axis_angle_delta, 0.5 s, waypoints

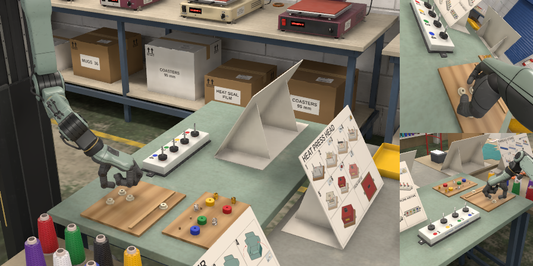R 469 -88 31, 0 0 -100, 77 64 0, 20, tips 22 29 129, 23 83 130, 8 52 89, -13 48 79. Base. Camera 1587 -1248 988, -52 74 -43, 82 57 -2

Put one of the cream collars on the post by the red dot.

position: -0.2 0.4 -2.0; rotation: 0.19 0.91 0.37 0.1; gripper: 1.5; thumb: 0.0 0.4 -0.1; index: 0.0 -0.5 -0.1; middle: -0.1 0.0 -0.1; ring: 0.0 0.0 -0.1
base: 0.0 0.0 0.0
